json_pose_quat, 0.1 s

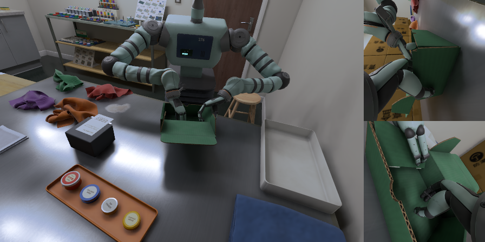R 477 -41 15, 0 0 -100, 87 50 0, 26, tips 13 21 105, 18 59 105, 3 59 105. L 487 86 46, 67 -7 -74, -5 99 -14, 37, tips 12 -18 104, 18 -71 105, 3 -63 104. Base. Camera 1133 -25 509, -80 -1 -59, -6 100 7
{"right": {"position": [0.477, -0.041, 0.015], "rotation": [0.001, 0.500, 0.866, -0.001], "gripper": 0.026, "thumb": [0.013, 0.021, 0.105], "index": [0.018, 0.059, 0.105], "middle": [0.003, 0.059, 0.105]}, "left": {"position": [0.487, 0.086, 0.046], "rotation": [0.358, -0.050, 0.931, -0.057], "gripper": 0.037, "thumb": [0.012, -0.018, 0.104], "index": [0.018, -0.071, 0.105], "middle": [0.003, -0.063, 0.104]}, "base": [0.000, 0.000, 0.000]}

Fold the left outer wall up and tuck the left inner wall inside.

{"right": {"position": [0.477, -0.043, 0.002], "rotation": [0.004, 0.498, 0.867, -0.003], "gripper": 0.029, "thumb": [0.008, 0.018, 0.105], "index": [0.018, 0.061, 0.106]}, "left": {"position": [0.488, 0.088, 0.038], "rotation": [0.370, -0.044, 0.927, -0.038], "gripper": 0.028, "thumb": [0.013, -0.023, 0.104], "index": [0.018, -0.067, 0.106], "middle": [0.003, -0.060, 0.105]}}
